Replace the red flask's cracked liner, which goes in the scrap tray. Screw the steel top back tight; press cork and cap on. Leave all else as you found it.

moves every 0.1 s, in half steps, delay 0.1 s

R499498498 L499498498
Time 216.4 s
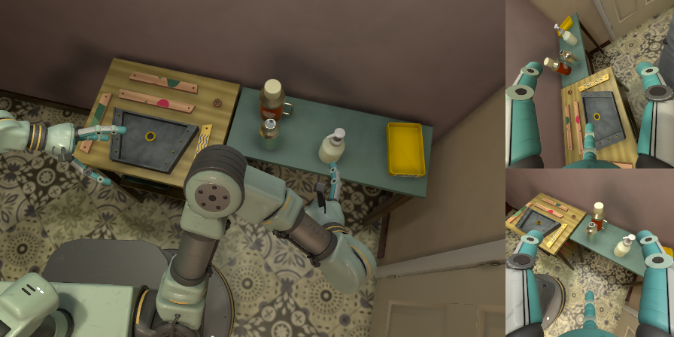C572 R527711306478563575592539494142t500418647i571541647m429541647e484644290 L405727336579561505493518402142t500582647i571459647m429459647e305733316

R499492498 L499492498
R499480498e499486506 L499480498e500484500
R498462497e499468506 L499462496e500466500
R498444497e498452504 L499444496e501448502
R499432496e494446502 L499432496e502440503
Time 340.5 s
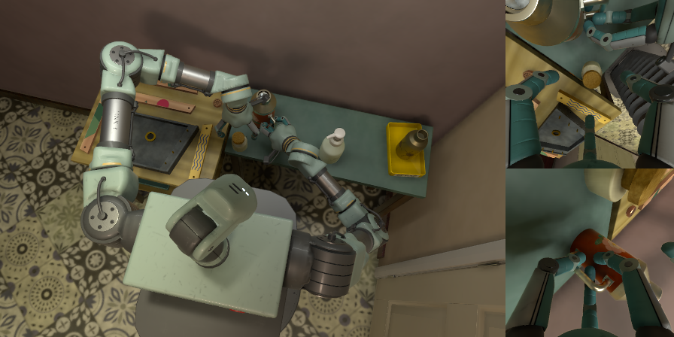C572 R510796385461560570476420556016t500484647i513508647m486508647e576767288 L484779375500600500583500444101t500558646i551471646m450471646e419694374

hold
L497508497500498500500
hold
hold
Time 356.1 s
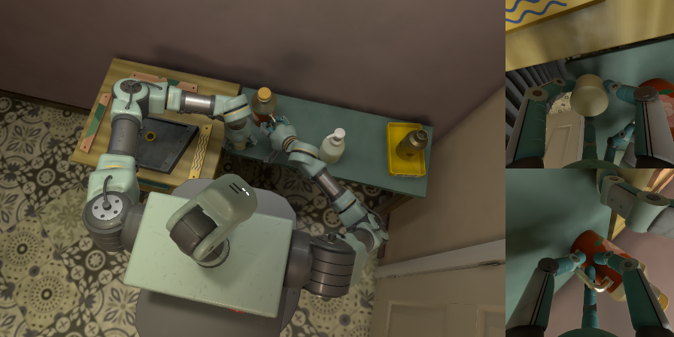C572 R510796385461560570476420556016t500484647i513508647m486508647e576767288 L484798374500600501493499600046t500530645i527483646m473484645e416721369

L515370519
L522368526
L530372535
L539378545
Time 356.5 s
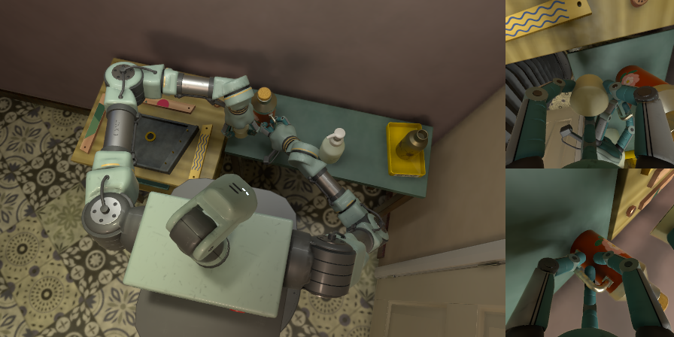C572 R510796385461560570476420556016t500484647i513508647m486508647e576767288 L486778377500600501493499600046t500530645i527483646m473484645e417707372

L549390558
L558402571
L564426580i464524475m537521476
L566456583
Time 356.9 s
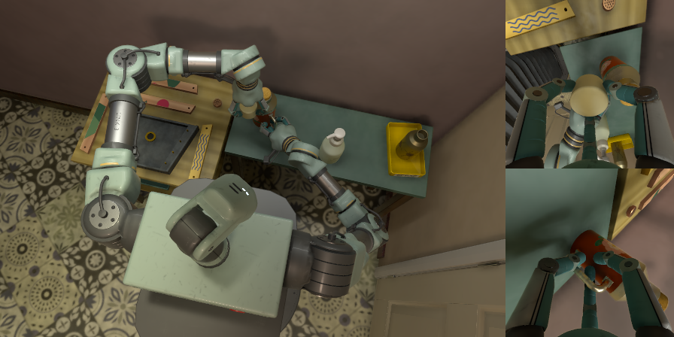C572 R510796385461560570476420556016t500484647i513508647m486508647e576767288 L494760386500600501492499600046t500530645i527483646m473484645e425694374

L556488568
L537514545
L518522522
L504516507
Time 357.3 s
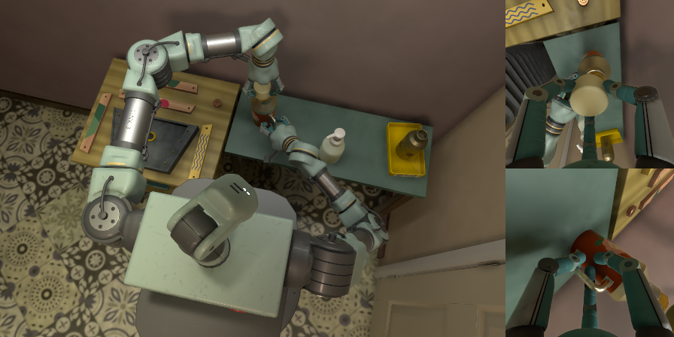C572 R510796385461560570476420556016t500484647i513508647m486508647e576767288 L504755398500600500493500600046t500530645i527484646m473484645e438691374

hold
hold
hold
L499506501
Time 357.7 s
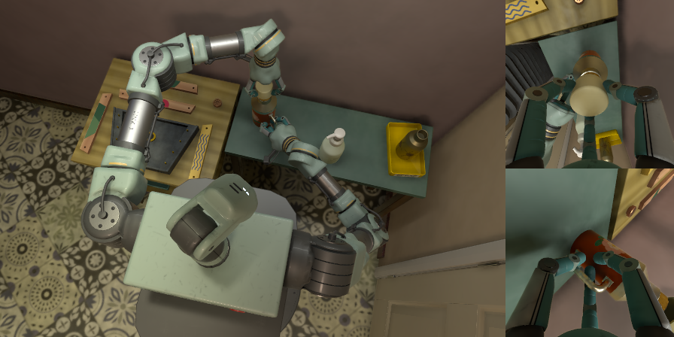C572 R510796385461560570476420556016t500484647i513508647m486508647e576767288 L504758399500600501493499600046t500530645i527484646m473484645e439692373

L500514503
L500524503499500499500
L500528500
L499528499
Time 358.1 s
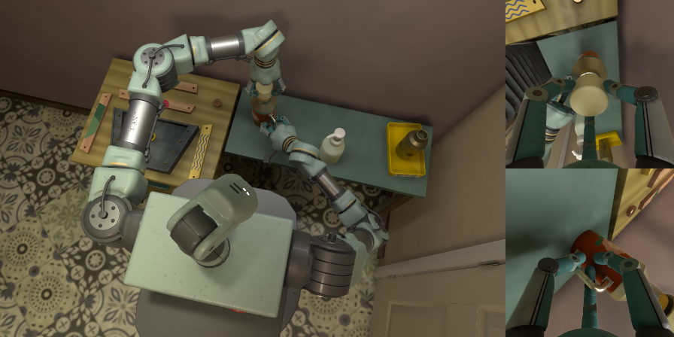C572 R510796385461560570476420556016t500484647i513508647m486508647e576767288 L505760400500600500493500600046t500530645i527484646m473484645e439694373

L497524497
L497516497
hold
hold
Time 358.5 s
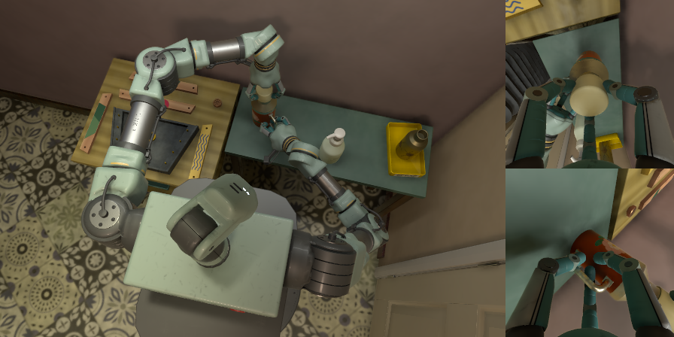C572 R510796385461560570476420556016t500484647i513508647m486508647e576767288 L505764400500600500493500600046t500530645i527484646m473484645e440697373

hold
hold
L499506499
L499516499
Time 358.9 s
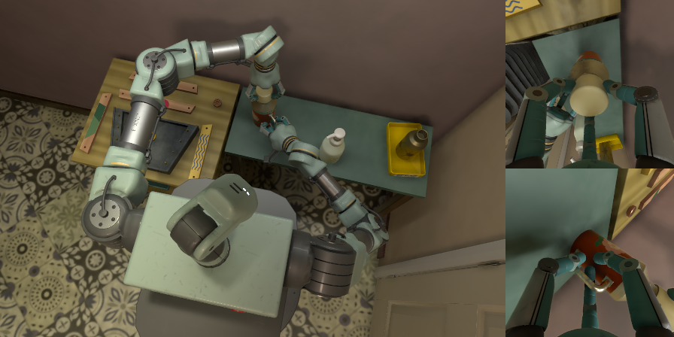C572 R510796385461560570476420556016t500484647i513508647m486508647e576767288 L505765400500600500493500600046t500530645i527484646m473484645e440697373

L499522499
L499524499
L497522497
L497522497
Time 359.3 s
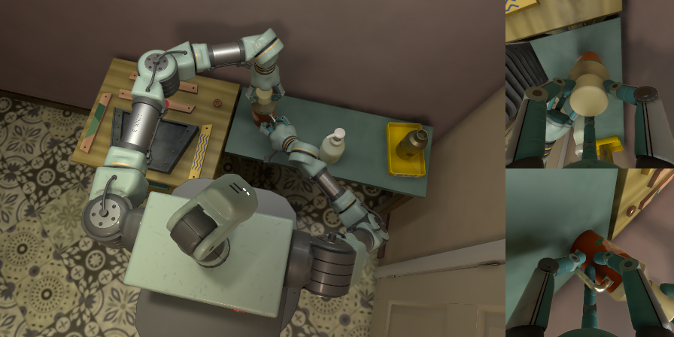C572 R510796385461560570476420556016t500484647i513508647m486508647e576767288 L505768400500600500493500600046t500530645i527484646m473484645e440699373

L497528497
L497534497m537520477
Li463522476m536522477
hold
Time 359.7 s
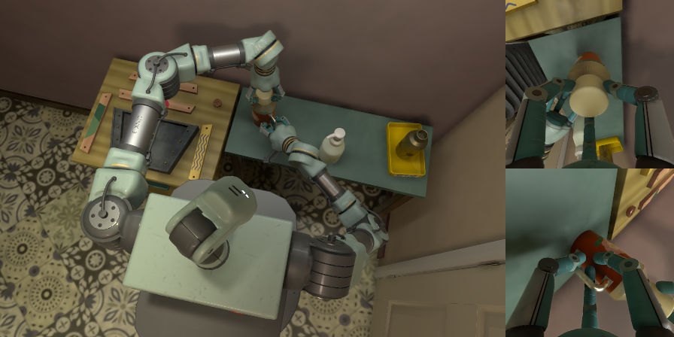C572 R510796385461560570476420556016t500484647i513508647m486508647e576767289 L505769400501600501492499600046t500530645i527484645m474484645e440700373

hold
L497520497
L497510497
L497500497
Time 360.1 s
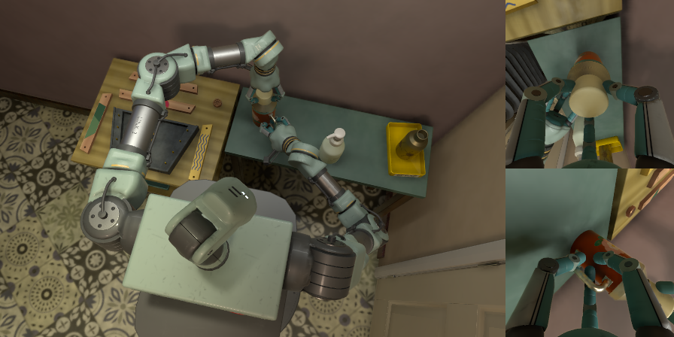C572 R510796385461560570476420556016t500484647i513508647m486508647e576767289 L505769400501600501492499600046t500530645i527483645m474484645e440700373

L497492497
L497490497
hold
hold
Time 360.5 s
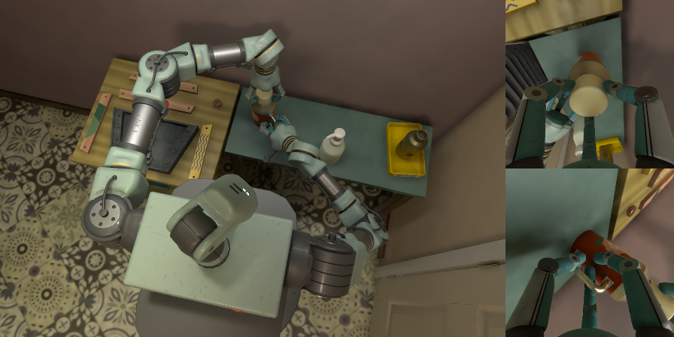C572 R510796385461560570476420556016t500484647i513508647m486508647e576767289 L505769400500600500493500600046t500530645i527483645m473484645e440699373

hold
R502496490t500492500i507504500m493504500 Lt500484494i479512491m520512491
R505494485t500484500i514508500m486508500 Lt500499500i499500500m501500500
R511490476t500480500i518511500m482510500 Lt500501500i501499500m499499500
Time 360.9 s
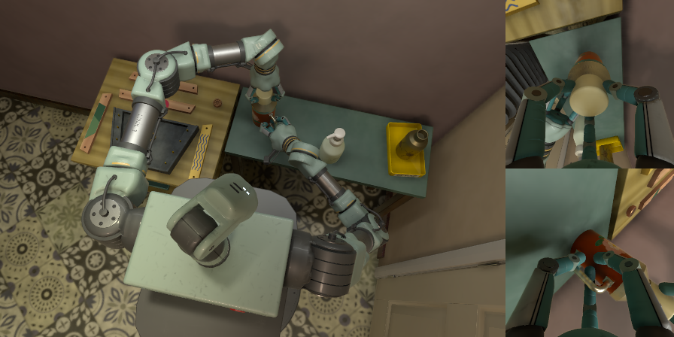C572 R510796385461560570476420556018t500482647i515508647m485509647e576767288 L505768400500600500493500600046t500530645i527483645m473484645e440699373

R515480469 Lt500502500i502499500m499499500
R520462460 Lt500503500i502499500m498499500
R523442451 L497494497t500508500i507497500m493496500
R525424444 L497486497t500518500i514493500m485492500
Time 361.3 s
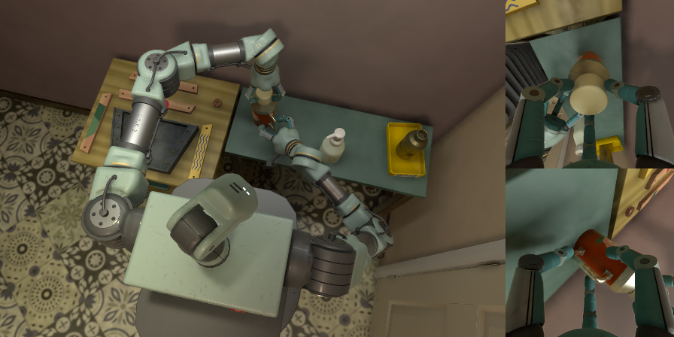C572 R513793380461560570476420556057t500463647i531518647m468518647e579766285 L505768400500600500493500600053t500534646i530481646m471482646e440699373

R525414439 L496472496t500519501i516492501m484491501
R522410436 L493450490m488494500
R521414437 L485432481m494497500
R516428447 L477420467e470462506
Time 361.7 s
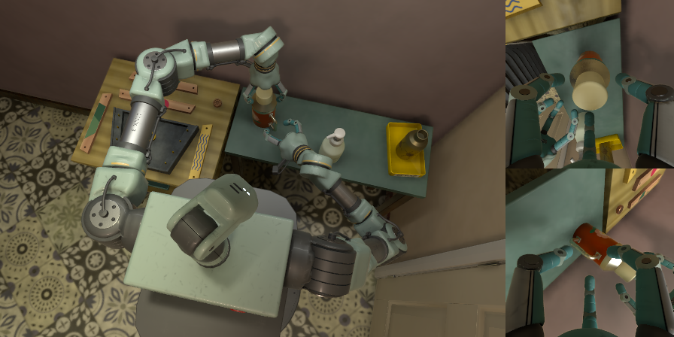C572 R517780371461560570477420556059t500463647i532519647m467519647e587762281 L505764400500600500493500600089t500553647i545474647m455474647e439696373

R511448462e520482495 L468418454e457458504
R505468479e516486499 L465422448e455458504
Re508492503 L464426449e458458501
L469440458
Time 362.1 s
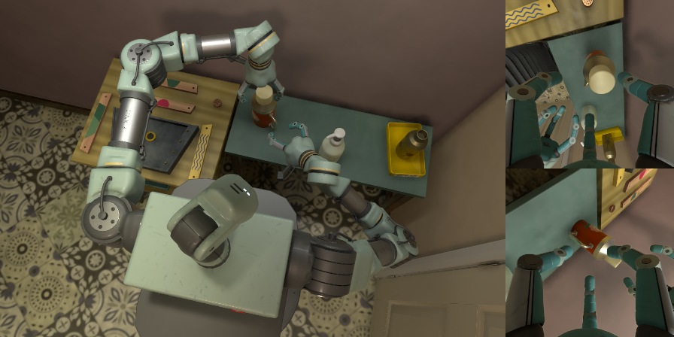C572 R520770364461560570476420556059t500463647i532519647m467519647e592758279 L500750392501600500493500600092t500554647i547473647m453473647e430687374

L476456468
L487474480
hold
hold
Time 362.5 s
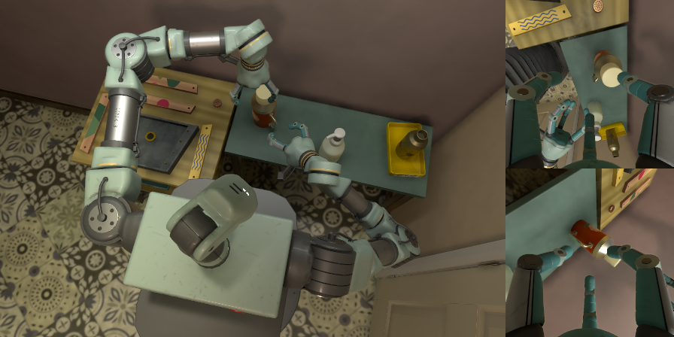C572 R520770364461560570477420556059t500463647i532519647m467519647e592758279 L496743388501600500493500600093t500554647i547473647m453473647e427684374

hold
hold
R497498497
hold
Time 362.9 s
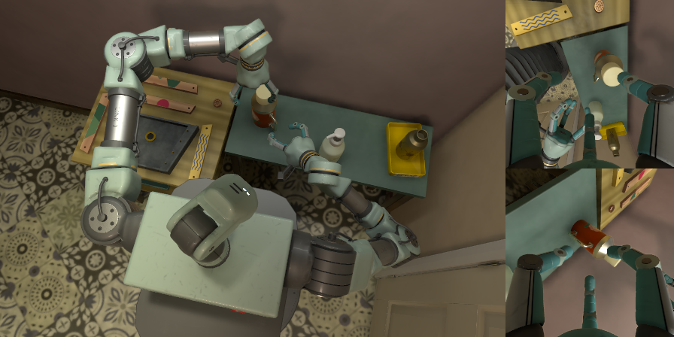C572 R520770364461560570477420556059t500463647i532519647m467519647e592758279 L496743387500600500493500600093t500554647i547473647m453473647e427684374

hold
hold
hold
hold
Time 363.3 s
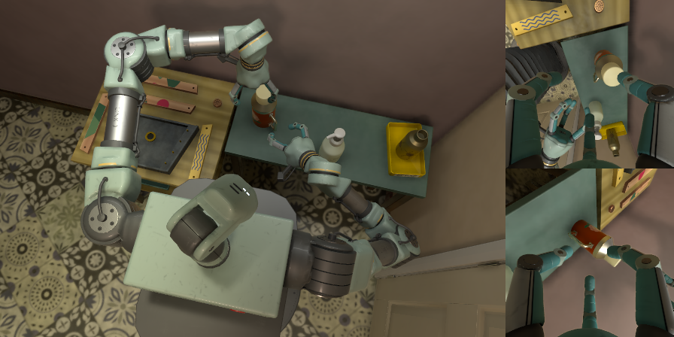C572 R520770363461560570476420556059t500463647i532519647m467519647e592758279 L496743387500600500493500600093t500554647i547473647m453473647e427684374

hold
hold
hold
hold
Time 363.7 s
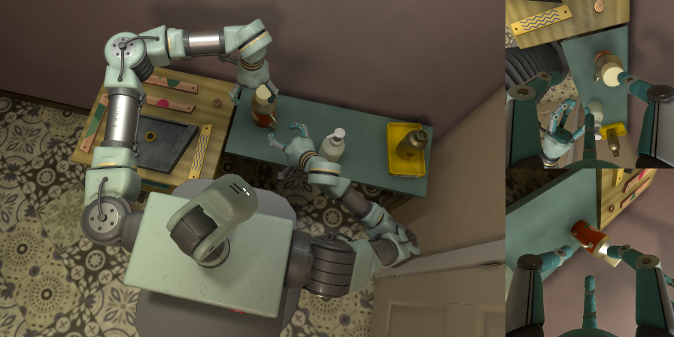C572 R520770363461560570476420556059t500463647i532519647m467519647e592758279 L496743387500600500493500600093t500554647i547473647m453473647e427684374

hold
hold
hold
hold
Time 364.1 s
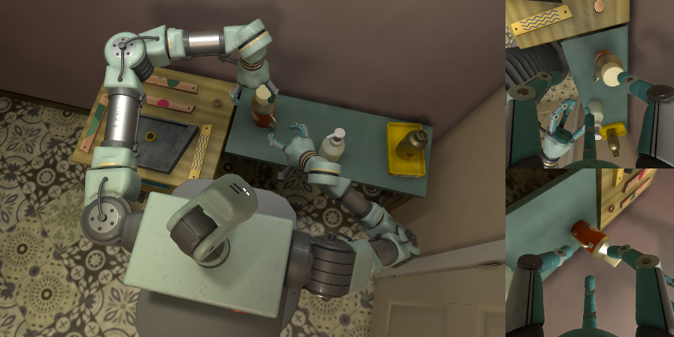C572 R520770363461560570476420556059t500463647i532519647m467519647e592758279 L496743387500600500493500600093t500554647i547473647m453473647e427684374

done
